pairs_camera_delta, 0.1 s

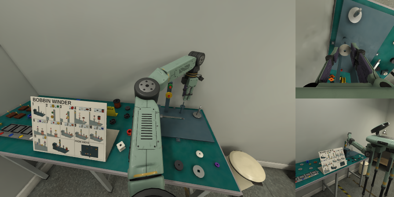R 259 -17 678, 0 81 59, 13 58 -80, 34. Base. Camera 555, 0 -81 -58

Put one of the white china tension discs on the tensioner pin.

position x=+1 y=+15 z=+11 rotation rx=+0.0 ry=+0.0 rz=-0.1 grip=-8 | base forward=+0 left=+0 turn_left=+0.0
